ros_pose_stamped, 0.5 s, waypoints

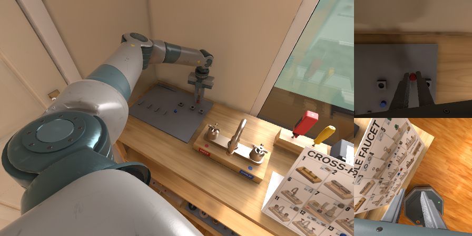R 463 -276 307, 0 0 -100, -82 -58 0, 40. L 682 498 58, 0 0 -100, 41 -91 0, 17. Base. Head 47 48. Camera 109 58 706, 45 49 -75, 73 -68 0
right_pose: {position: {x: 0.4630, y: -0.2760, z: 0.3067}, orientation: {x: -0.888, y: 0.460, z: -0.002, w: 0.002}}
right_gripper: {position: 0.0395}
left_pose: {position: {x: 0.6824, y: 0.4978, z: 0.0582}, orientation: {x: -0.977, y: -0.211, z: -0.001, w: 0.001}}
left_gripper: {position: 0.0167}
base: {forward: 0.0000, left: 0.0000, turn_left: 0.000}
head: {pan: 0.825, tilt: 0.840}

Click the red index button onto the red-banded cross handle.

right_pose: {position: {x: 0.4626, y: -0.2758, z: 0.3069}, orientation: {x: -0.888, y: 0.460, z: -0.002, w: 0.002}}
left_pose: {position: {x: 0.5883, y: 0.3538, z: 0.1416}, orientation: {x: -0.977, y: -0.211, z: -0.002, w: 0.001}}
left_gripper: {position: 0.0082}
